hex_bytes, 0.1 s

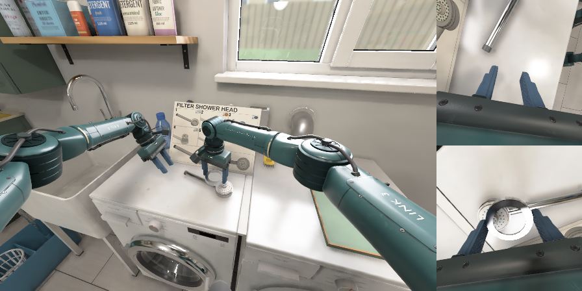R -13 435 448, 0 100 -1, -86 1 51, 76. L -208 425 492, 44 89 -11, -22 -1 -97, 40. Base. Camera 512, 0 55 84, 100 0 0

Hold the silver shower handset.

7FE8088087FB8087E95C8800800800800800800A3B800800800
